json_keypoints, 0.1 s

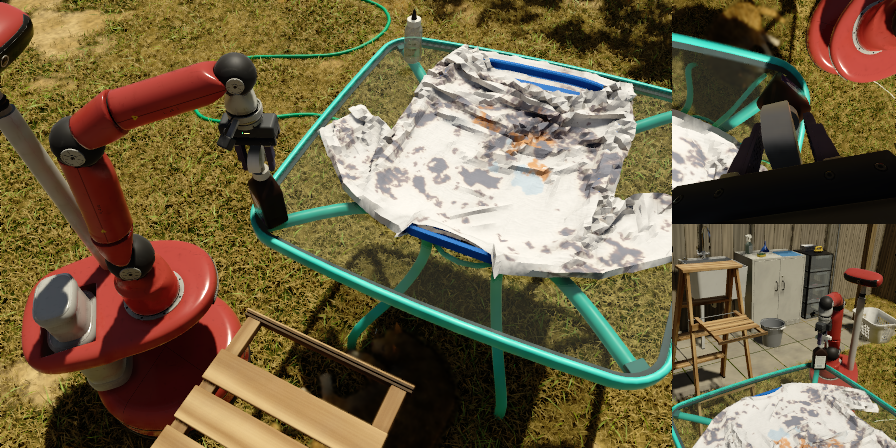R 428 -64 877, 0 0 -100, -92 39 0, 46. Camera 413 -899 1633, 13 63 -77, 96 -28 -7
{"arm": {"points": [427.5, -64.0, 997.5, 458.1, -77.3, 877.6, 397.2, -51.1, 877.4]}}

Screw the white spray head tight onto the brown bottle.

{"arm": {"points": [429.4, -60.0, 997.9, 478.2, -81.4, 877.9, 380.5, -39.5, 877.8]}}
